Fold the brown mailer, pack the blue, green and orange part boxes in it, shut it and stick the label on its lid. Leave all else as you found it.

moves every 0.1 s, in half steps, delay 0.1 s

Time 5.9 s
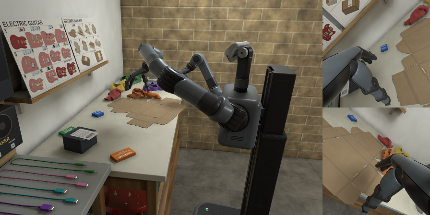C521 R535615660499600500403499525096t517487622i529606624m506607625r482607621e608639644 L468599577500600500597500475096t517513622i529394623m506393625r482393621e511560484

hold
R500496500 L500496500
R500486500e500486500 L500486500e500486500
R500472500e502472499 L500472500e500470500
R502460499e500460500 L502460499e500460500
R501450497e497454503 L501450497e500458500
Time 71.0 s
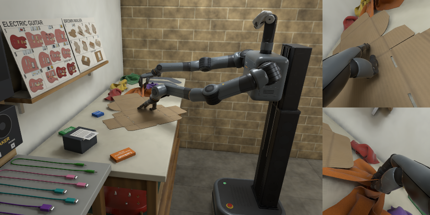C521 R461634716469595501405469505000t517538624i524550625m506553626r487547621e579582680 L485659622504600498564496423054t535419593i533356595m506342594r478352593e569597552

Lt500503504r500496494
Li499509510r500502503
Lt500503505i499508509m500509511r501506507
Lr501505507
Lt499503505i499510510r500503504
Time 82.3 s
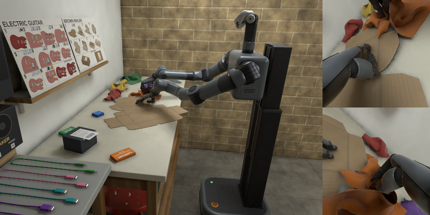C521 R467644707482598501402482505000t514540624i524548624m506551624r487547621e588608705 L481658655502600500581498442053t534418585i533357596m506340592r478355596e550602566

Li499504505m500507510r501505505
R496504508 Li500502502m500507509r501506506
R499500522 Li500500499m500511513r500504504
R501498532 Li501496494m500511513r501505505
R500498536 Li501496494m500511513r501506506
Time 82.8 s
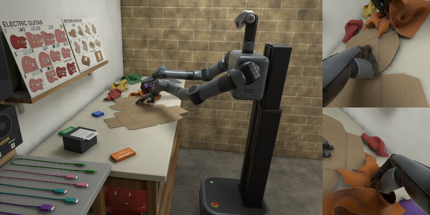C521 R467643711482598501402482506000t514540624i524548624m506551624r487547621e588607706 L481658655502600500581499442051t534418585i533357597m506343597r478355596e550602566

R500498536 Lm500512513r501506507
R500496536 Li501496494m500511513
R500496536
R500496534 Lm500512513r501506507
R500498530 Li500499499m500510512r501507507
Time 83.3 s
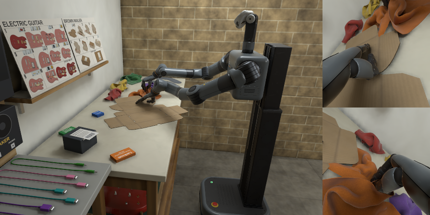C521 R468642719482598500402482505000t514540624i524548624m506551625r487547621e588604708 L481658655502600500581499441052t534418585i534354593m506343597r478356597e550602566

R499500520
Li500500501m500510512
Li500501502m500507508
Li500502502m500504505
R500502500502500493500 Li500502503m500501502r501506506
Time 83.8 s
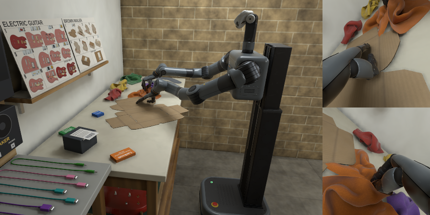C521 R468641721482598500402482505000t514540624i524548624m506551625r487547621e588604708 L481658655502600500580499440052t534418585i534355595m506344597r478356597e550602567

R503506486502500482500 Li500499499m500498497
R512508479501500480500 L497496486i501496494m500496494r501506506
R524506479 L495454485i501496494m500496493r501506507e484476491
R533502480e535502519 L478440474498492494500e478472480
R540498481 L453462453503488501500i500499498m500501501r500499500
